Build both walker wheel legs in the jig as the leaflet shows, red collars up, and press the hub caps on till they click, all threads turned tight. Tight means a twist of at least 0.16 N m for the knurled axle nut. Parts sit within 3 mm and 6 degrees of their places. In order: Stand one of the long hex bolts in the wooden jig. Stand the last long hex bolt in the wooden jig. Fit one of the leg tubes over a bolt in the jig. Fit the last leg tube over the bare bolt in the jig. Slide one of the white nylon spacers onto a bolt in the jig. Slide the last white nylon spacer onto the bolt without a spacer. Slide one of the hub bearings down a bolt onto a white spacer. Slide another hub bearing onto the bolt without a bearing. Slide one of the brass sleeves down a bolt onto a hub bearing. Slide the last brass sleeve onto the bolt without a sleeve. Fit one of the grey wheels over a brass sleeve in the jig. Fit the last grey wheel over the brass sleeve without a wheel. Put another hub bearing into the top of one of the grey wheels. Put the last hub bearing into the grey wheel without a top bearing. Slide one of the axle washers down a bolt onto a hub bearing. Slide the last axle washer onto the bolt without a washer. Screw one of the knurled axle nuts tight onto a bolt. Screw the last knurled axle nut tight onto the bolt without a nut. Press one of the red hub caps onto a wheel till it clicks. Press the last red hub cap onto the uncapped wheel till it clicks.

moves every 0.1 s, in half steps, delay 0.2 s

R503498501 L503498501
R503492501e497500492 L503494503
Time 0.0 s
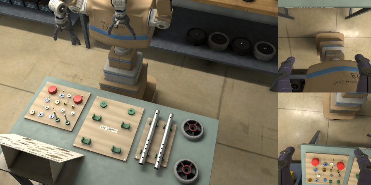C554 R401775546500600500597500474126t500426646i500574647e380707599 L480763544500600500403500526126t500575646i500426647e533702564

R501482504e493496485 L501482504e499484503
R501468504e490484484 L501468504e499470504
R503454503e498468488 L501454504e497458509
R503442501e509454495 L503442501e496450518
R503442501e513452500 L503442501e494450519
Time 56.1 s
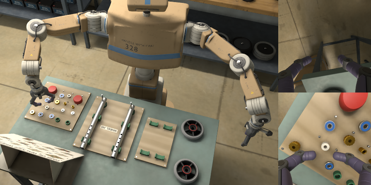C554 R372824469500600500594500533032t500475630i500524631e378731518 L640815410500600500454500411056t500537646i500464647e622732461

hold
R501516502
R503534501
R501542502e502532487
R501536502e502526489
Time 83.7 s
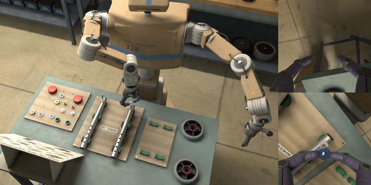C554 R494814462500600500588500547021t500480631i500518631e447719476 L640815410500600500454500411056t500537646i500464647e621731461

R499518503
R499502503
hold
Rt500506496
hold
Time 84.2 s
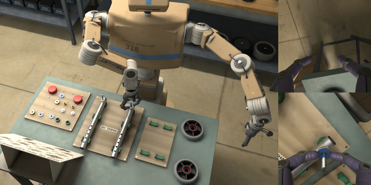C554 R494821462500600500588500547021t500480631i500518631e448725474 L640815410500600500454500411056t500537646i500464647e621731461

hold
R495498504
hold
hold
R497498503
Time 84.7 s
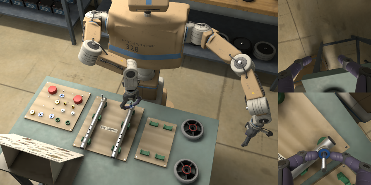C554 R494821462500600500588500547021t500480630i500518631e448725474 L640815410500600500454500411056t500537646i500464647e621731461

hold
Rt500505497i500492497
Rt500502499i500497499
R499498503500498500500t500499500i500501500
R499498503500496500500t500497500i500503500
R499496503t500495500i500505500
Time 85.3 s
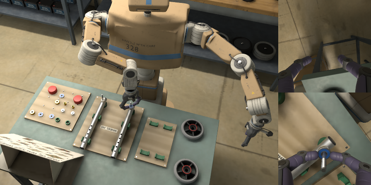C554 R494821462500600500588500547021t500480630i500518631e447725474 L640815410500600500454500411056t500537646i500464647e621731461

R499472503t500493500i500509500
R497442503
R482420502
R461420503
R429446501
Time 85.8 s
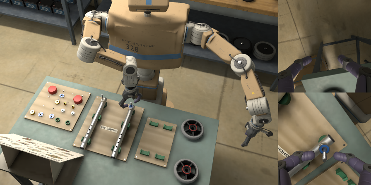C554 R493814462500600500588500548037t500473630i500526631e447721475 L640815410500600500454500411056t500537646i500464647e621731461

R400478498e417478517
R383500497
R384502499
R384504499
R386504499
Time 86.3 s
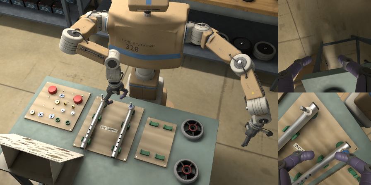C554 R471805462501600500588499548039t500472630i500527631e428713480 L640815410500600500454500411056t500537646i500464647e621731461

R381510498
R384514499e429510541
R386520499499502503500e436512541
R386522499e442516541
R387524498
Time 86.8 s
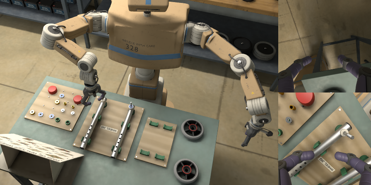C554 R442808460501600500588499548039t500472630i500527631e405715490 L640815410500600500454500411056t500537646i500464647e621731461

R386526499
R384528499
R384528499
R385526497e469534527
R387524496e475538521
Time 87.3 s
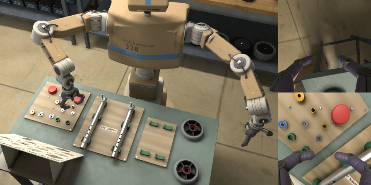C554 R413815459500600500588500547039t500472630i500527631e390720501 L640815410500600500454500411056t500537646i500464647e621731461

R386526499e480536517
R387526498e491530505
R387524498499502503500e497534497
R391522497
R406520498
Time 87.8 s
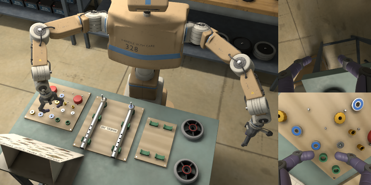C554 R383823458501600500588499547039t500472630i500527631e383729508 L640815410500600500454500411056t500537646i500464647e621731461

R427516497e513534475
R459508497e512524479
hold
hold
hold
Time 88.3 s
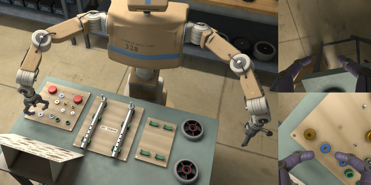C554 R364827458500600500588500547039t500472630i500527631e385736504 L640815410500600500454500411056t500537646i500464647e621731461

R503496501500500500500
hold
R501506504
R504522505
R504534505
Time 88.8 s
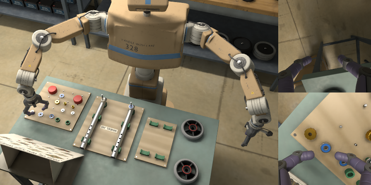C554 R365827457500600500588500547039t500472630i500527631e385736504 L640815410500600500454500411056t500537646i500464647e621731461

R503534503
R501526502
R501512502
hold
hold
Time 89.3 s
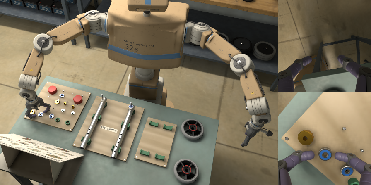C554 R365835458500600500588500547039t500472630i500527631e386740503 L640815410500600500454500411056t500537646i500464647e621731461

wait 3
R503496503
hold
hold
R503498503
hold
Rt500505500i500496500
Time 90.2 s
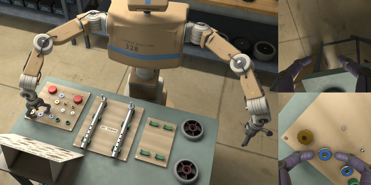C554 R365835458500600500588500547039t500472630i500527631e386740503 L640815410500600500454500411056t500537646i500464647e621731461

Rt500506500i500495500
Ri500495500
Rt500503500i500495500
Ri500495500
Rt500502500i500495500
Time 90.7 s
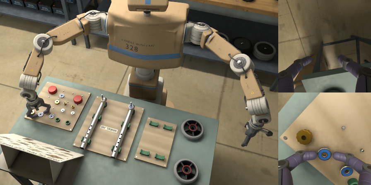C554 R365835458500600500588500547029t500477630i500523631e386740503 L640815410500600500454500411056t500537646i500464647e621731461

Rt500503500i500494500
Rt500499499i500499499
R501498504t500501498i500496497
R501498504i500495496
R501496504t500503499i500494498
